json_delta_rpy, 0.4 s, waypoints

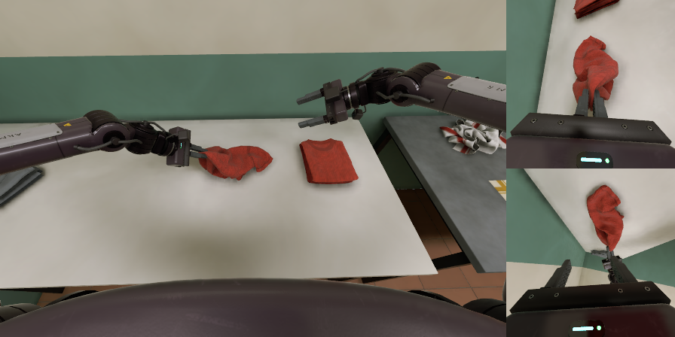R 612 -150 256, 16 85 -51, -96 1 -28, 75. L 549 170 134, 38 -55 -75, -89 1 -45, 8. Base. Head 0 54. Camera 129 0 637, 58 0 -82, 0 -100 0

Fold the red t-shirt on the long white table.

{"right": {"position": {"x": 0.0, "y": -0.1, "z": 0.0}, "rotation": {"roll": 0.0, "pitch": -0.1, "yaw": 0.1}}, "left": {"position": {"x": -23.0, "y": 37.4, "z": -38.1}, "rotation": {"roll": -0.1, "pitch": -0.2, "yaw": -0.1}}, "base": {"forward": -0.1, "left": -0.1, "turn_left": 0.0}, "head": {"pan": 0.0, "tilt": -0.1}}
